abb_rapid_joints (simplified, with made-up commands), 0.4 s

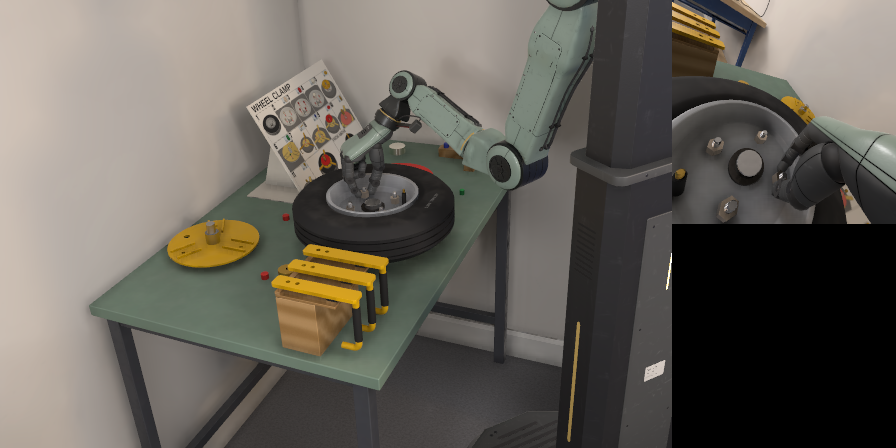R joints -11 13 98 33 -92 -58, 542 216 849, 0 0 -100, 25 97 0, 5, tips 18 40 149, 23 72 150, 8 54 84, -13 50 74. Torso joints 669. Base. Camera -956 907 1647, 82 -33 -47, -42 -91 -8
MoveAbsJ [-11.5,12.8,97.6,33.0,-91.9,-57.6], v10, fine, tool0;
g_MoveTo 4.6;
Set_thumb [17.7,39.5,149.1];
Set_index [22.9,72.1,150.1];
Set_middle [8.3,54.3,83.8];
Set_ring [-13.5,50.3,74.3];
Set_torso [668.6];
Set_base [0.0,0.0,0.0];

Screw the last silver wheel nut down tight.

MoveAbsJ [-11.5,12.8,97.7,32.9,-91.9,-57.6], v10, fine, tool0;
g_MoveTo 10.9;
Set_thumb [21.3,35.5,149.0];
Set_index [21.0,77.6,150.2];
Set_middle [8.3,54.2,83.4];
Set_ring [-13.5,50.3,74.4];
